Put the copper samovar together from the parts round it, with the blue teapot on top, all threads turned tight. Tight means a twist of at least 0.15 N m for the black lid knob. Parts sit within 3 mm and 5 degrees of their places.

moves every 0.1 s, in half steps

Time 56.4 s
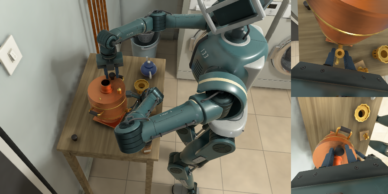C552 R466715444502600501597498524035e517673495 L486746416450584522540500592027e491668340

R500500500498388500500
R500498500500388500500
R500500502500390500500
R500500502498390500500
R500500502498390500500
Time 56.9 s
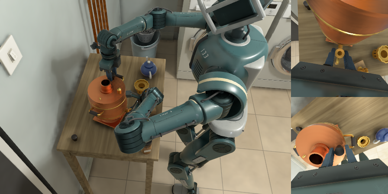C552 R466715444501600501528499596035e517671496 L486746416450584522540500592027e491668340

R500498502500390500500
R498498502500390500500
R498500500500388498500
R500500500498390498500e500502498
R500498500498390500500
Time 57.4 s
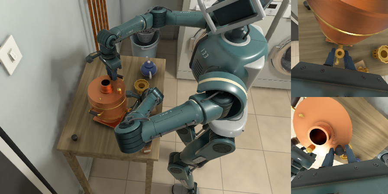C552 R465715445502600501432500573035e517669496 L486746416450584522540500592027e491668340

R500500502498388500500
R500500500500390500500
R498500500500390500500
R498500500498388500500
R500500500498390498500
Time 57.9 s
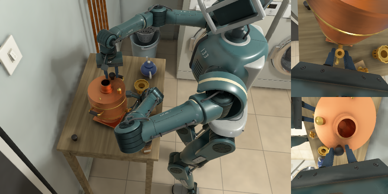C552 R465715445501600501402502478035e517668496 L486746416450584522540500592027e491668340

R500498500500388500500
R500498500500390500500
R500500500500390500500
R500500500498390498500
R500498500498388498500
